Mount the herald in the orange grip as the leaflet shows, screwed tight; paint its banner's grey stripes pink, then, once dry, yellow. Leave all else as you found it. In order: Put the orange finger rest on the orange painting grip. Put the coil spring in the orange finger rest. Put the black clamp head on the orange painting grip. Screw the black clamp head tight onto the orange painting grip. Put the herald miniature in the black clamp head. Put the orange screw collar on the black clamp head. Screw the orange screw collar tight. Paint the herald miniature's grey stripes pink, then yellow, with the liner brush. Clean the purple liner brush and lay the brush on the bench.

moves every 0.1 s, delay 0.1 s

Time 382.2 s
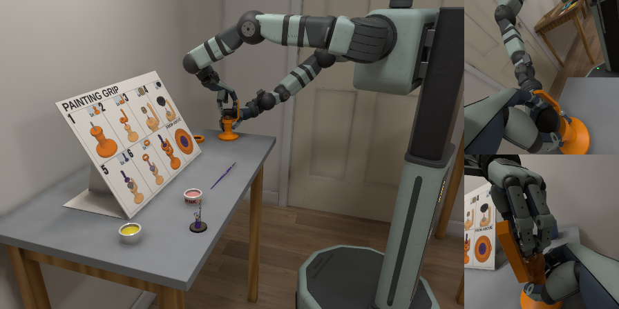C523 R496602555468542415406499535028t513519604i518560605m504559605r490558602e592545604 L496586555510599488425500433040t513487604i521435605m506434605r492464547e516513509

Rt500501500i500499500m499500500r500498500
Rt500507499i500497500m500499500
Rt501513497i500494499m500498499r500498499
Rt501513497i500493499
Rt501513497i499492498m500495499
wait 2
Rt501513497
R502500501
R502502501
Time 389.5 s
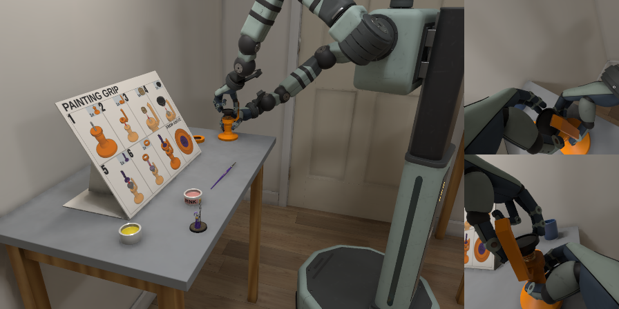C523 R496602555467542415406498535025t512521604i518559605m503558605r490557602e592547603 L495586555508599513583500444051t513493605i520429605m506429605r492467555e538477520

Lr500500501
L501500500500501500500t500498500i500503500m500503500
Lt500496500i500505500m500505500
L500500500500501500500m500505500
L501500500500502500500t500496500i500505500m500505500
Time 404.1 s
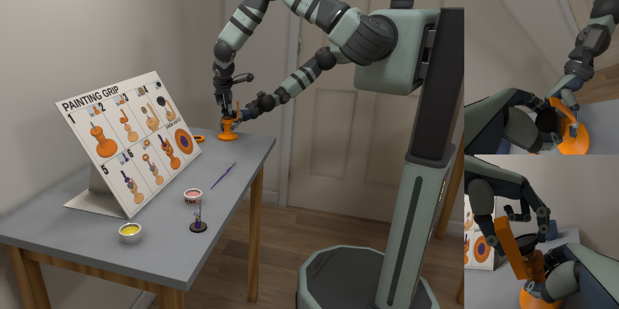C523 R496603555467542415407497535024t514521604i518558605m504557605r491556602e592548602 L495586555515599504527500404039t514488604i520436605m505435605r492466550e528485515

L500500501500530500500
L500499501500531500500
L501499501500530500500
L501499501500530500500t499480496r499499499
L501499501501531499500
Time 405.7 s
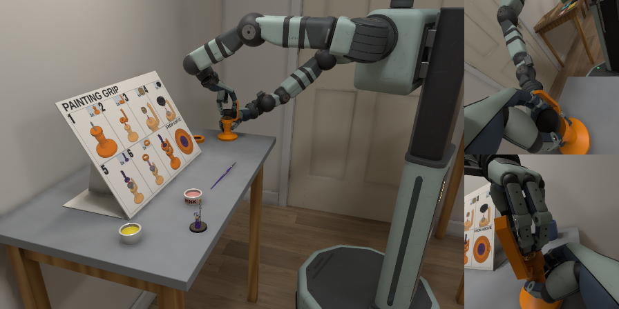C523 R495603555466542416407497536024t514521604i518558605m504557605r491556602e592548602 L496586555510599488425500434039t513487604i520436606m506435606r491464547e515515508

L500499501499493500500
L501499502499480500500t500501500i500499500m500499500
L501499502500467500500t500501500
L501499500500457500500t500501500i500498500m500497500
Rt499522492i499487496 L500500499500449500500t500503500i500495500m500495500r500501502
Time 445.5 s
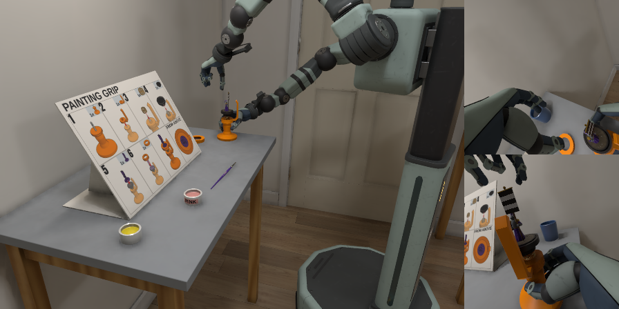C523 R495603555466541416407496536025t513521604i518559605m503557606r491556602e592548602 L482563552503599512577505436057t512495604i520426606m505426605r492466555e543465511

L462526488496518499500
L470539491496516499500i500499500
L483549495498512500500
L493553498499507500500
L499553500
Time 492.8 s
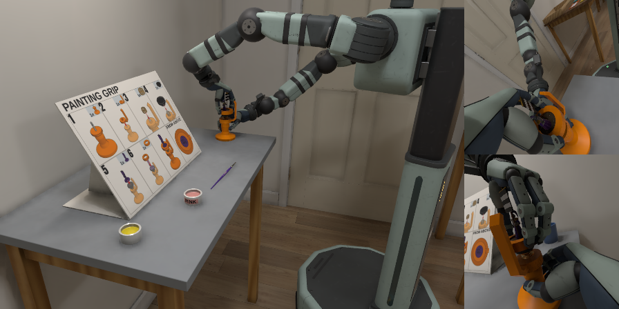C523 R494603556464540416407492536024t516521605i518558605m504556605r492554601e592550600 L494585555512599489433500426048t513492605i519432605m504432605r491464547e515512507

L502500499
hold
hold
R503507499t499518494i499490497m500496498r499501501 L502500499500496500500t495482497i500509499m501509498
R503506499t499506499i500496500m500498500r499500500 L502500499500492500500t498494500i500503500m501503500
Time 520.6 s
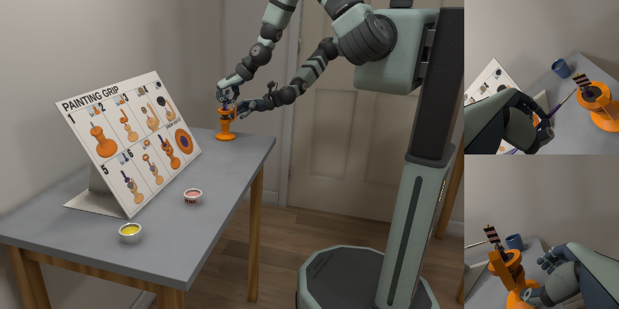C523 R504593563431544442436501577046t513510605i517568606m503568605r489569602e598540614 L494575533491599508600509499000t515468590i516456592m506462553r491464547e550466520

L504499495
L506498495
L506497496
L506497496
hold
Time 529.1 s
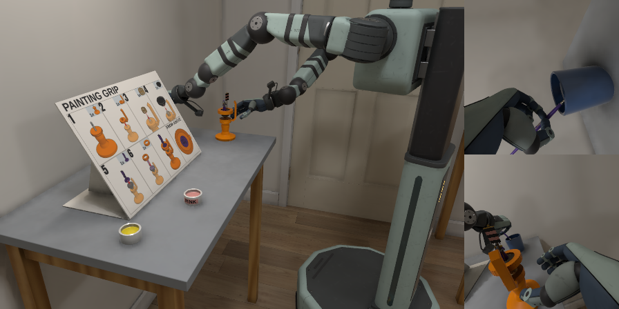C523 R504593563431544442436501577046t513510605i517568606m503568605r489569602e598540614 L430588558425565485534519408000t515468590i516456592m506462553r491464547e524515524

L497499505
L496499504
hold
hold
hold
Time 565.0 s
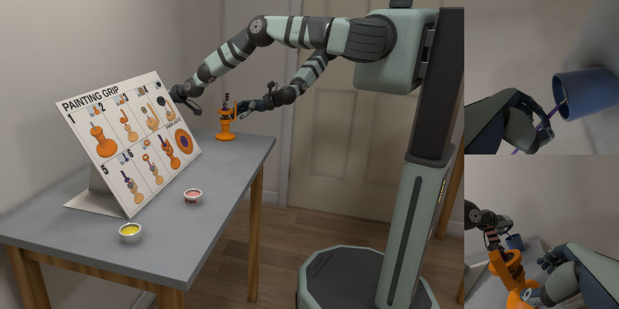C523 R504593563431544442436501577046t513510605i517568606m503568605r489569602e598540614 L428588560425565485534519408000t515468591i516456591m506462553r491464547e523517524

L501498495
L503498493
L506498493
L508499495
L507499499
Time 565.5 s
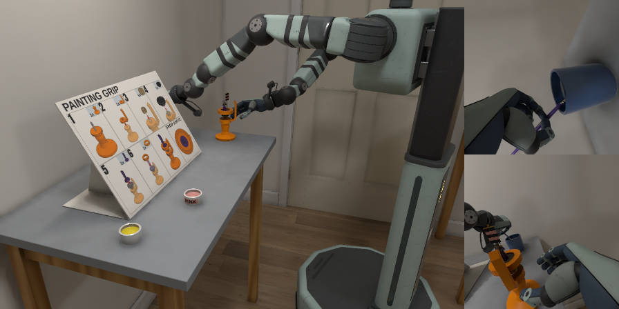C523 R504593563431544442436501577046t513510605i517568606m503568605r489569602e598540614 L429588558425565485534519408000t515468591i516456591m506462553r491464547e523516524

L505499502
L503499505
L500498506
L498499506
L496499504
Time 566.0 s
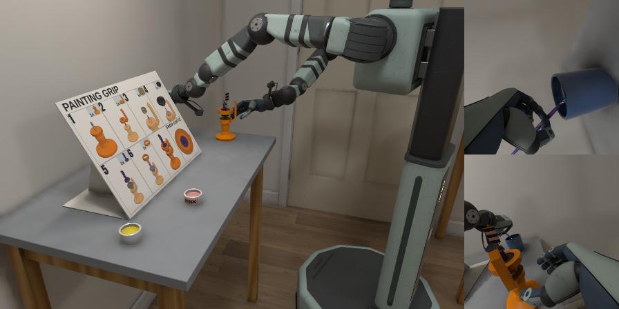C523 R504593563431544442436501577046t513510605i517568606m503568605r489569602e598540614 L429588559425565485534519408000t515468591i516456591m506462553r491464547e524515525

L496499501
L498499497
L501498494
L503497493
L506498494
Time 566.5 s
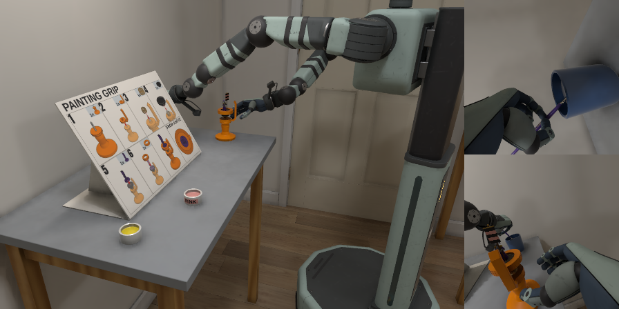C523 R504593563431544442436501577046t513510605i517568606m503568605r489569602e598540614 L427588559425565485534519408000t515468591i516456591m506462553r491464547e523517524

L507499496
L507499499
L506499502
L503499505
L500497506
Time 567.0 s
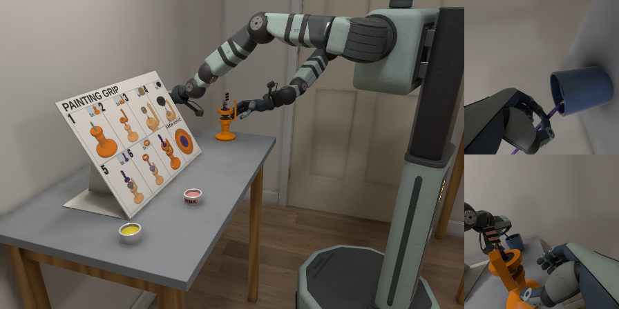C523 R504593563431544442436501577046t513510605i517568606m503568605r489569602e598540614 L430588558425565485534519408000t515468591i516456591m506462553r491464547e524515524

L499490503
L500481501
L501475499
L501474499
L500476498
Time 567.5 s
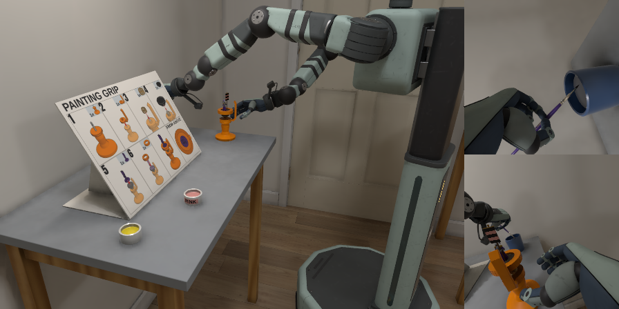C523 R504593563431544442436501577046t513510605i517568606m503568605r489569602e598540614 L429581559425565485535519408000t515468591i516456591m506462553r491464547e525511525

L500479499
L501487499
hold
hold
hold
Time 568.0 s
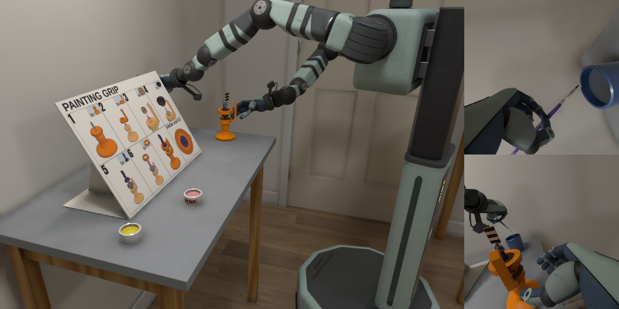C523 R504593563431544442436501577046t513510605i517568606m503568605r489569602e598540614 L429574559425565485535519408000t515468591i516456591m506462553r491464547e526504525

L505491498
L512482495499500500500
L524476489498501501500
L536476483497501500500
L544474477497500500500
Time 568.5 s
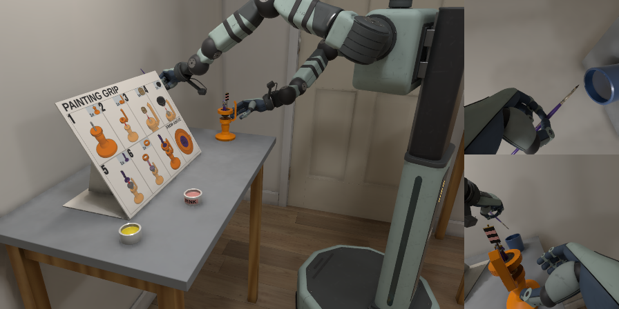C523 R504593563431544442436501577046t513510605i517568606m503568605r489569602e598540614 L435568556425564485534517407000t515468591i516456591m506462553r491464547e529496526

L547473472
L544478463499498499500
L538485454500497498500
L530493447501495498500
L522498442502493498500
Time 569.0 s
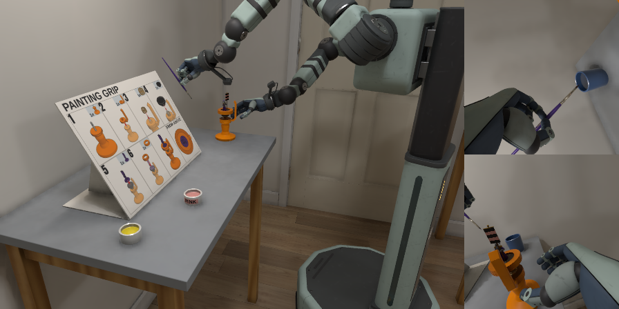C523 R504593563431543442436501577046t513510605i517568606m503568605r489569602e598540614 L457558537426565481537515408000t515468591i516456591m506462553r491464547e542476524

L515503440503491498500
L510506438504490499500
L504508439504489499500
L499509439503488499500
L496510439502487499500
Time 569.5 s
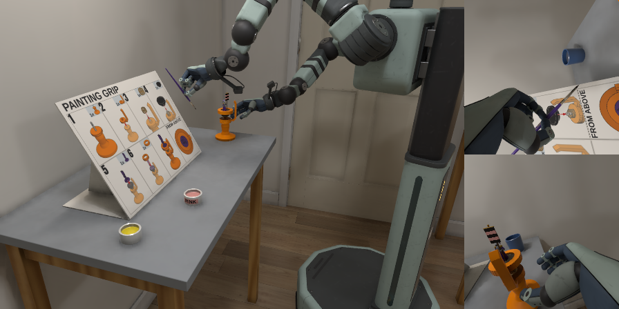C523 R504593563431544442436501577046t513510605i517568606m503568605r489569602e598540614 L462560506432568473552520417000t515468591i516456591m506462553r491464547e537471511

L495511439502486499500
L494511440502486499500
L494511440502486500500
L495510441502486500500
L495510440501486500500
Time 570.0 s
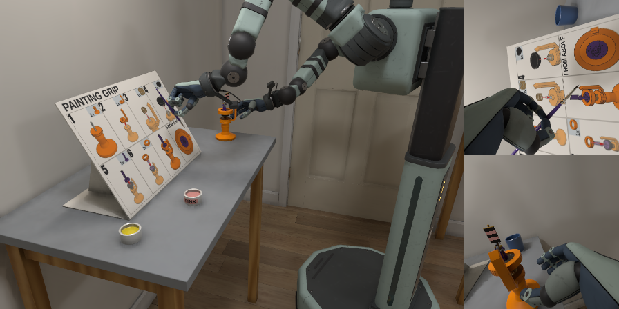C523 R504593563431544442436501577046t513510605i517568606m503568605r489569602e598540614 L459567474441570460571522433000t515469591i516456591m506462553r491464547e527475495

L495510440501487500500
L494511440501487499500
L494511440501488499500e490516467
L493511440501489499500
L492511440501489500500
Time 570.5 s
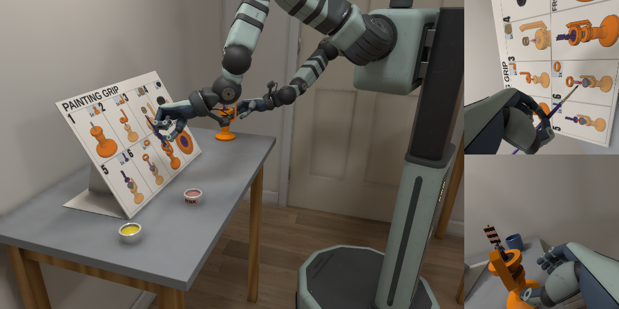C523 R504593563431544442436501577046t513510605i517568606m503568605r489569602e598540614 L456573442452572450585522451000t515469591i516456591m506462553r491464547e521483480

L491511440501489500500
L490511441500490499500
L489511440500491499500
L489511441500492499500
L489512442500493499500
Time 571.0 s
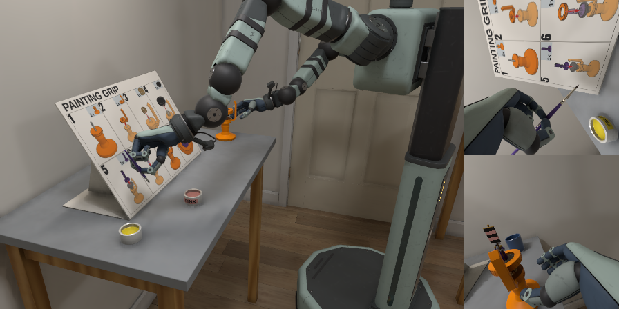C523 R504593563431544442436501577046t513510605i517568606m503568605r489569602e598540614 L450580411463574443592521468000t515469591i516456591m506462553r491464547e518494463

L490512449500494499500
L493513458500495499500
L497514476500497500500
L500515491
L501510500
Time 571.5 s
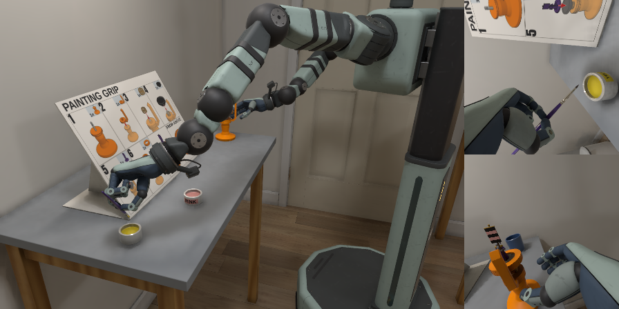C523 R504593563431544442436501577046t513510605i517568606m503568605r489569602e598540614 L446588389470575441595520476000t515469591i516456591m506462553r491464547e520509448

hold
hold
hold
hold
hold
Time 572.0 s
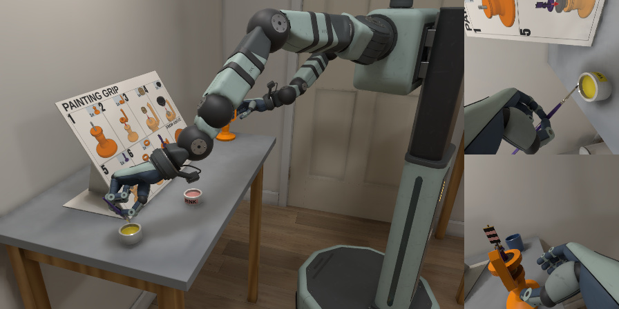C523 R504593563431544442436501577046t513510605i517568606m503568605r489569602e598540614 L446590390469575441595520476000t515469591i516456591m506462553r491464547e520512447

L502498501
hold
hold
hold
L500503499
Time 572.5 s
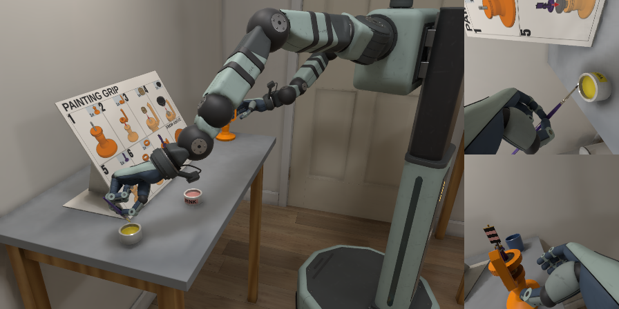C523 R504593563431544442436501577046t513510605i517568606m503568605r489569602e598540614 L446590390469575441595520476000t515469591i516456591m506462553r491464547e520512447

L499508498
L500511498
L501511500
L502511500
L502509500
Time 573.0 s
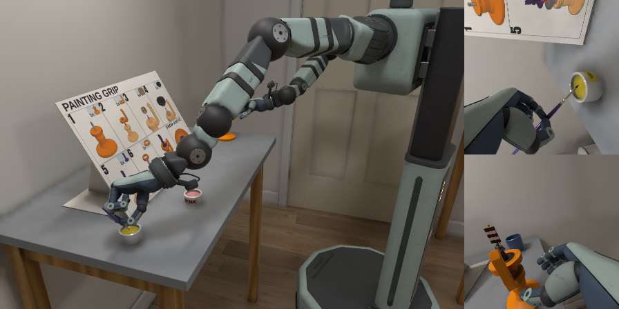C523 R504593563431544442436501577046t513510605i517568606m503568605r489569602e598540614 L445595389470575441595520476000t515469591i516456591m506462553r491464547e521516445

L501505500
hold
hold
L503498501e502500496
hold
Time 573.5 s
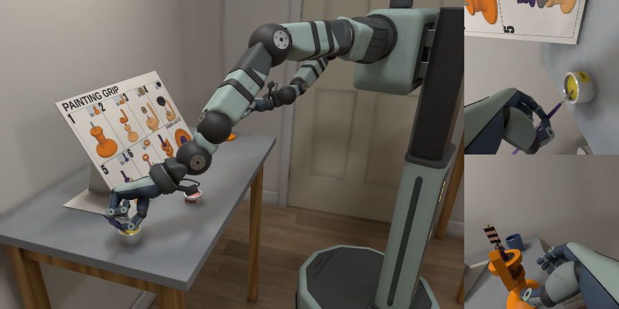C523 R504593563431544442436501577046t513510605i517568606m503568605r489569602e598540614 L445598389469575441595520476000t515469591i516456591m506462553r491464547e521519444

L503498500
hold
L501497501
L501492501
L501486501
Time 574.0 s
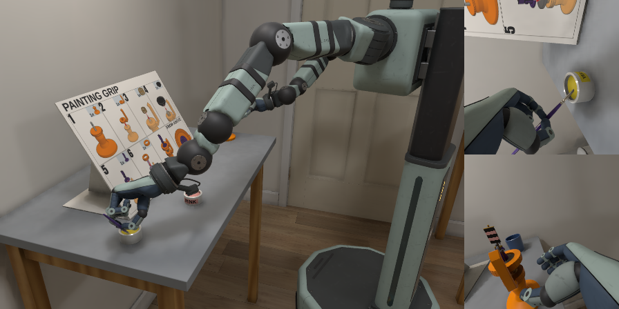C523 R504593563431544442436501577046t513510605i517568606m503568605r489569602e598540615 L445597389469575441595520476000t515469591i516456591m506462553r491464547e522518444

L502482501
L502481501
L502482501
L501484501
L501490500500499500500
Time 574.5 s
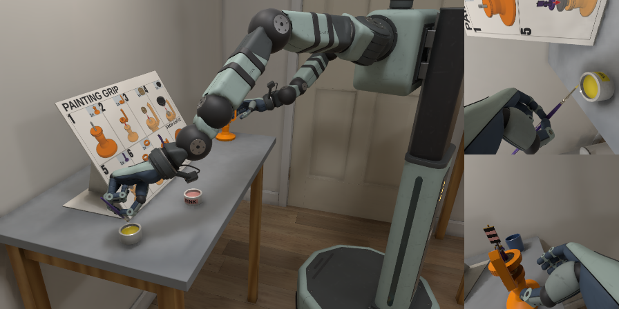C523 R504593563431544442436501577046t513510605i517568606m503568605r489569602e598540614 L445589389469575441595520476000t515469591i516456591m506462553r491464547e521512446

hold
hold
L504494509504499499500
L507488518508497498500
L508481527513495497500
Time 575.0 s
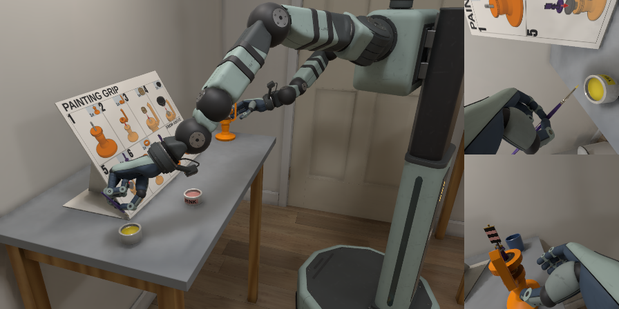C523 R504593563431544442436501577046t513510605i517568606m503568605r489569602e598540614 L446586391471577443596520478000t515469591i516456591m506462553r491464547e521509447

L510478532516493495500
L512474538520492494500
L514472542522491494500
L514470544523490494500
L515471544522491494500
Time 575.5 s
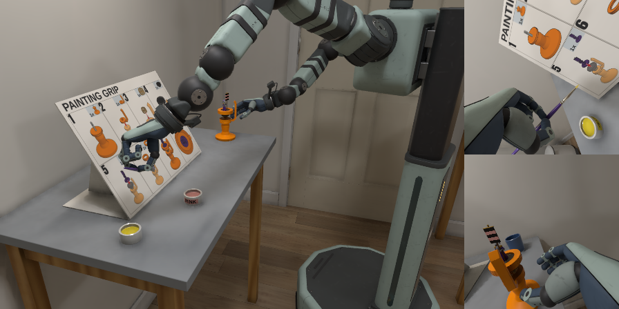C523 R504593563431544442436501577046t513510605i517568606m503568605r489569602e598540614 L451575411485594469599515497000t515469591i516456591m506462553r491464547e523490456

L515471546516494495500
L516473548510497496500
L518477552e516468529
L521481554502501499500e516471533
L524487554500502499500e515476537
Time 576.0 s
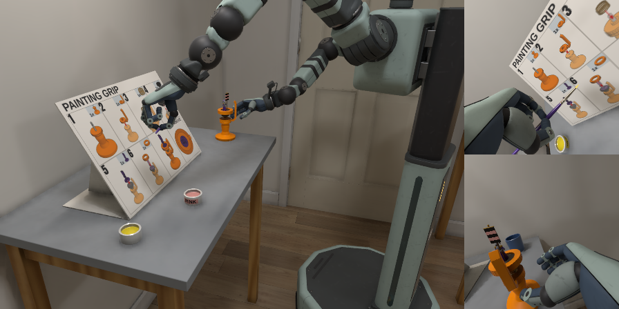C523 R504593563431544442436501577046t513510605i517568606m503568605r489569602e598540614 L460562436492599488599509508000t515469591i516456591m506462553r491464547e531471467

L526494553499502499500
L527499554499503499500
L528503554498504500500
L528506553497504501500
L529507553496505501500
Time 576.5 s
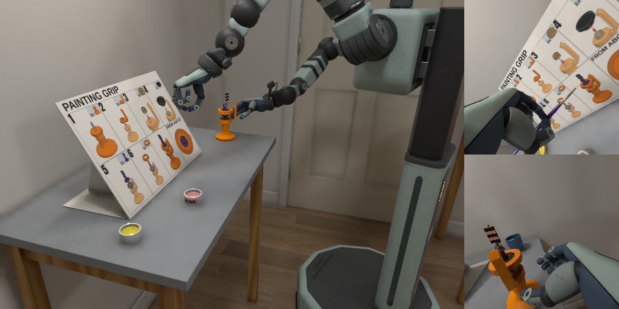C523 R504593563431544442436501577046t513510605i517568606m503568605r489569602e598540614 L473561464492599486600509502000t515469591i516456591m506462553r491464547e539461487

L528508552496505501500
L527508550497505502500
L526509548498504501500
L526509548501503500500
L526509548507501499500
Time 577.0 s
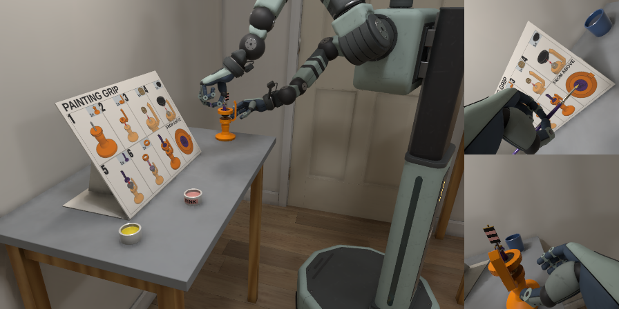C523 R504593563431544442436501577046t513510605i517568606m503568605r489569602e598540614 L485565491488597481599511494000t515469591i516456591m506462553r491464547e548462511

L525508547512499499500e517503519
L524508544514498498500e511499507
L522508541513497498500e505497499
L516506536510498498500e502499499
L511505531507499499500e499500500
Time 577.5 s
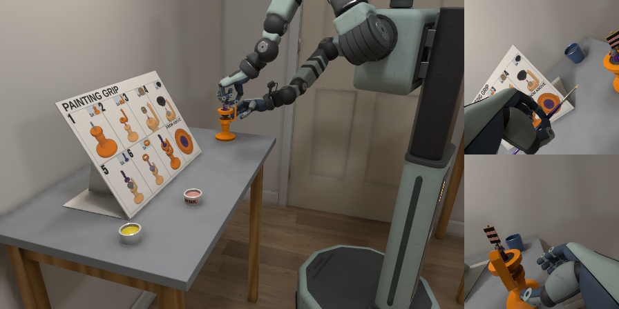C523 R504593563431544442436501577046t513510605i517568606m503568605r489569602e598540614 L497570515491600501600509498000t515469591i516456591m506462553r491464547e556463520

L505503526504500500500e499502503
L502502522503500500500e499504505
L499501519502499499500e497503503
L497501519t500491496i503513490e494503500
L496501518501500500500e495504502
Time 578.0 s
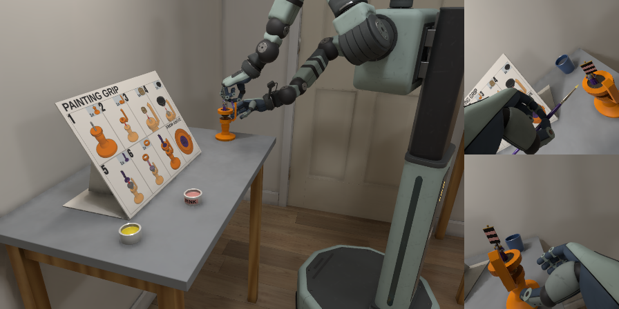C523 R504593563431544442436501577046t513510605i517568606m503568605r489569602e598540614 L498572527492599507600508500000t515469591i516456591m506462553r491464547e556463521

L497501516e498505505
L499499510
L500499503
hold
hold
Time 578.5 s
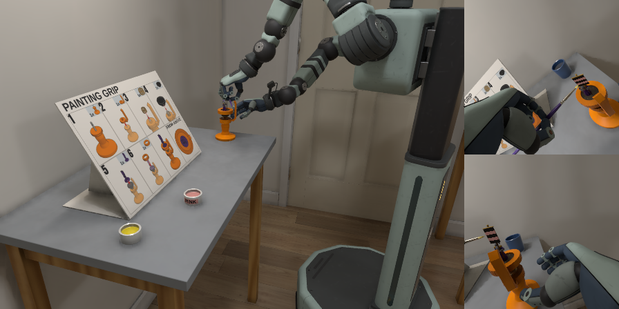C523 R504593563431544442436501577046t513510605i517568606m503568605r489569602e598540614 L497572533492599507600509499000t515469591i516456591m506462553r491464547e555464522

hold
hold
L501500499
hold
hold
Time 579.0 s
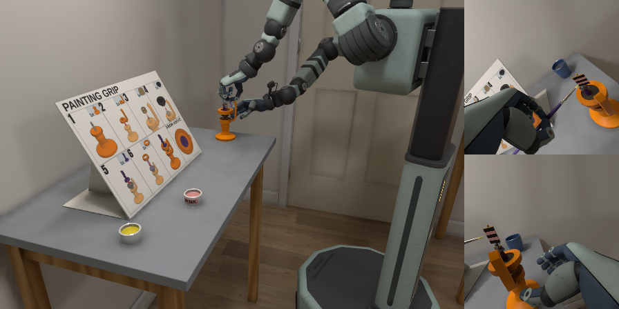C523 R504593563431544442436501577046t513510605i517568606m503568605r489569602e598540614 L497572533492599508600509499000t515469591i516456591m506462553r491464547e555464522

L500499499
hold
hold
L500499501
L499499501
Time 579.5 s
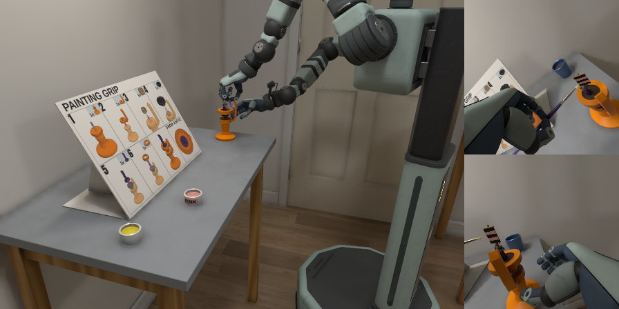C523 R504593563431544442436501577046t513510605i517568606m503568605r489569602e598540614 L496572533492599508600509499000t515469591i516456591m506462553r491464547e555464522

L499499502
L498498502
hold
L499499501
L500500502
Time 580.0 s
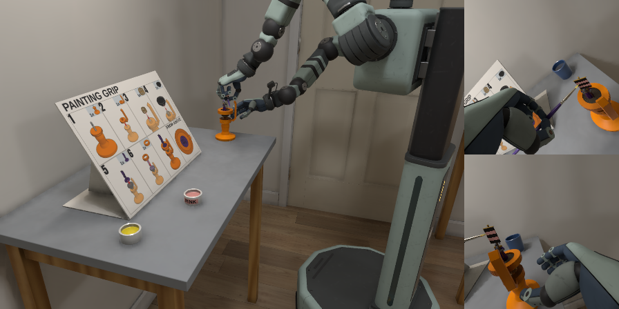C523 R504593563431544442436501577046t513510605i517568606m503568605r489569602e598540614 L495572534492599507600508499000t515469591i516456591m506462553r491464547e554465522

L501499502
L502499503
L503499503
L504500502
L504499502
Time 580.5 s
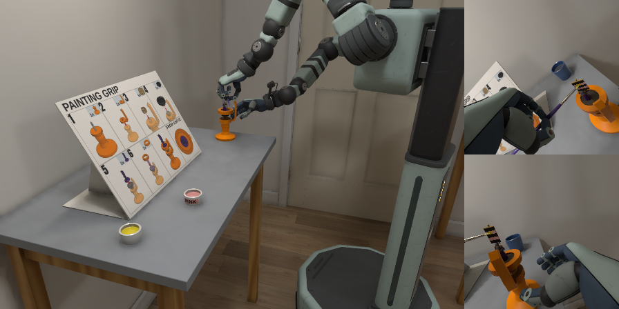C523 R504593563431544442436501577046t513510605i517568606m503568605r489569602e598540614 L495572535491599508600509499000t515469591i516456591m506462553r491464547e555465522

L504499503e499501501
L503499503e496500498
Le493500495
L500500499
L500499498e494501495
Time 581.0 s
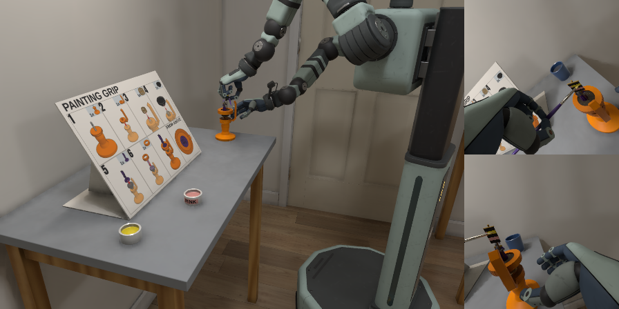C523 R504593563431544442436501577046t513510605i517568606m503568605r489569602e598540614 L496572536492599508600508499000t515469591i516456591m506462553r491464547e554465522

L499499497e494501496
L499499496
L498499496
L499500497
L499500498
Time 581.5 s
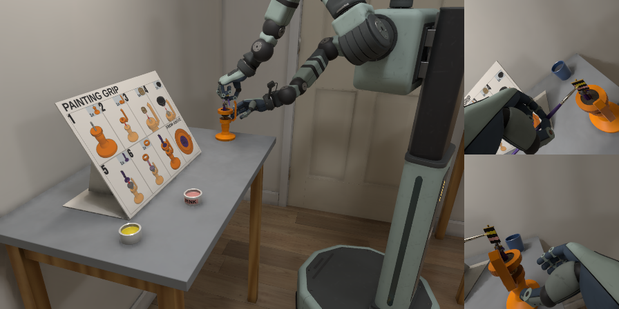C523 R504593563431544442436501577046t513510605i517568606m503568605r489569602e598540614 L495572535492599508600509499000t515469591i516456591m506462553r491464547e552464520

L499499497
L498499497
L498499497
L499499497
L500499496
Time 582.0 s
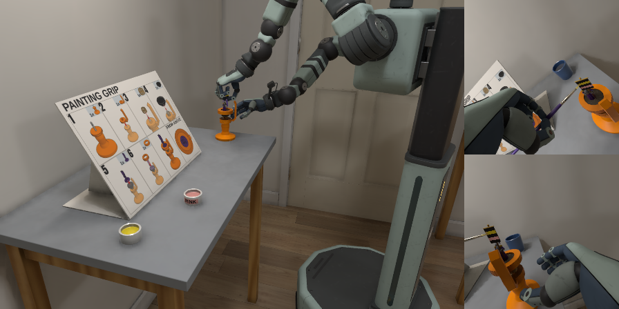C523 R504593563431544442436501577046t513510605i517568606m503568605r489569602e598540614 L494572534492599508600508499000t515469591i516456591m506462553r491464547e551464519

L501499495
L502499495
L504500496
L505502500
L505504503
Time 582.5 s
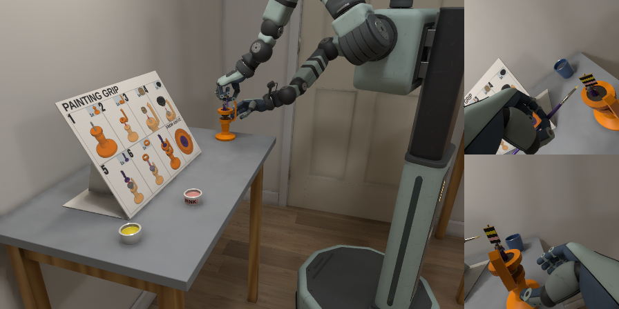C523 R504593563431544442436501577046t513510605i517568606m503568605r489569602e598540614 L494572531492599508600509499000t515469591i516456591m506462553r491464547e551464517

L504505504
L503505503
hold
L502500500
L502499500
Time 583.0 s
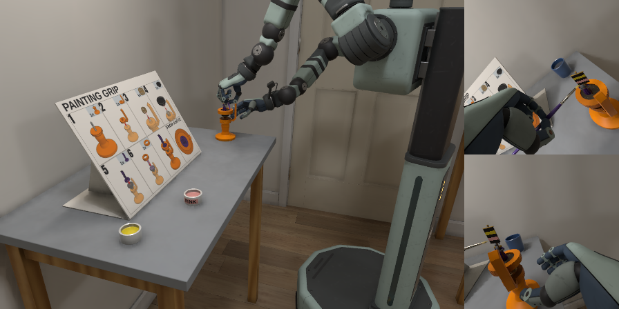C523 R504593563431544442436501577046t513510605i517568606m503568605r489569602e598540614 L495574533492599507600509499000t515469591i516456591m506462553r491464547e550466520

hold
hold
hold
L500499501
L499499502
